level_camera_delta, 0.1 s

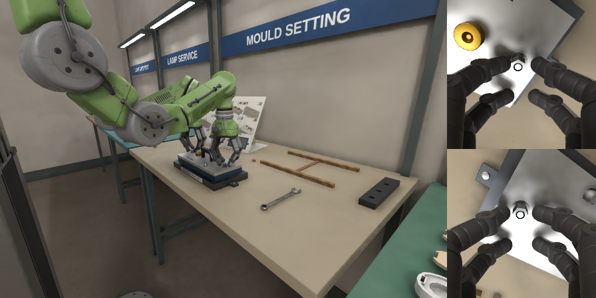R 1 255 705, 0 100 0, -94 0 34, 20, tips 19 -18 147, 18 18 146, -18 18 147, -18 -18 146. L -139 255 881, 0 100 0, -92 0 39, 18, tips 19 16 146, 18 -18 147, -18 -15 146, -18 15 146. Base. Camera 325, -1 29 96, 100 3 0

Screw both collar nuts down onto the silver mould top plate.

R500500500500500500499t500500500i500500500m500500500r500500500 L499500500500495500499t500497501i500499500m500503501r500497501 B500500500
